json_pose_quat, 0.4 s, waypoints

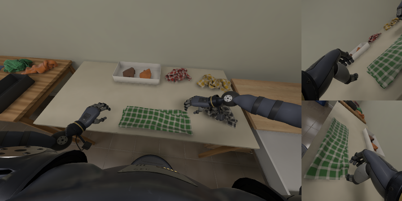R 470 -201 901, 3 8 -100, 31 95 8, 39, tips 14 20 124, 21 74 125, 4 75 125, -13 75 122, -27 77 109. L 352 299 952, 54 -18 -82, -78 25 -57, 40, tips 15 -20 124, 21 -74 125, 4 -75 125, -13 -75 122, -28 -77 109. Base. Head 8 55. Camera 121 10 1466, 57 8 -82, 14 -99 0
{"right": {"position": [0.470, -0.201, 0.901], "rotation": [0.008, 0.160, 0.986, 0.042], "gripper": 0.039, "thumb": [0.014, 0.020, 0.124], "index": [0.021, 0.074, 0.125], "middle": [0.004, 0.075, 0.125], "ring": [-0.013, 0.075, 0.122], "little": [-0.027, 0.077, 0.109]}, "left": {"position": [0.352, 0.299, 0.952], "rotation": [0.176, -0.561, 0.772, -0.242], "gripper": 0.040, "thumb": [0.015, -0.020, 0.124], "index": [0.021, -0.074, 0.125], "middle": [0.004, -0.075, 0.125], "ring": [-0.013, -0.075, 0.122], "little": [-0.028, -0.077, 0.109]}, "base": [0.000, 0.000, 0.000], "head": [0.139, 0.960]}

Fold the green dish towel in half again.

{"right": {"position": [0.502, -0.173, 0.846], "rotation": [0.000, -0.014, 1.000, 0.001], "thumb": [0.015, 0.019, 0.124], "index": [0.021, 0.075, 0.125], "ring": [-0.013, 0.076, 0.122], "little": [-0.027, 0.078, 0.109]}, "left": {"position": [0.352, 0.299, 0.951], "thumb": [0.015, -0.019, 0.124], "index": [0.021, -0.073, 0.125], "middle": [0.004, -0.074, 0.125], "little": [-0.028, -0.076, 0.109]}}
